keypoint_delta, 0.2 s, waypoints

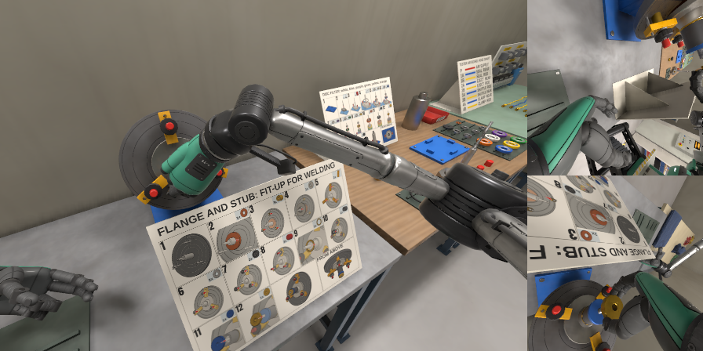R -144 274 363, -44 44 78, -53 57 -62, 41, tips 16 18 124, 24 73 125, 6 75 125, -10 43 56, -22 41 51. L -323 381 168, 94 -6 -33, -23 -83 -50, 75, tips 15 -2 124, 23 -92 126, 6 -91 125, -10 -40 66, -22 -39 60. Base. Head -10 36. Camera 544, 0 62 78, 100 -1 0

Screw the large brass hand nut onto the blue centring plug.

R499502504489507489506490507t502531491i498485496m500483495r500500500l500500500 L500500500499496498501504502t500499500i500500500m500500500r500500500l500500500 B500500500
